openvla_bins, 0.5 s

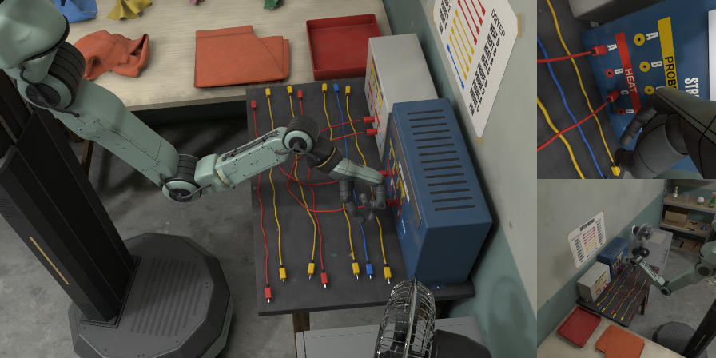R 233 90 1340, 18 95 26, 98 -21 7, 0, tips 20 43 147, 22 67 148, 8 52 88, -14 49 78. Base. Camera 1222, -7 -59 -80

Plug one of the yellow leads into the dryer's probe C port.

152 195 96 90 131 119 16 126 116 132 125 142 133 128 128 132 128 127 132 128 128 128
